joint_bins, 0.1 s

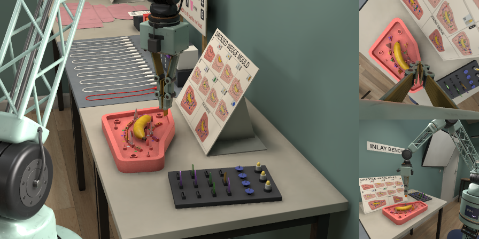R joints 37 36 102 -1 43 13, 629 -462 947, -2 0 -100, -76 -65 1, 1. Torso joints 76. Base. Camera -959 -50 1653, 87 -25 -42, -28 -96 0

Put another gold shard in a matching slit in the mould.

124 132 119 128 133 140 0 128 128 128 128
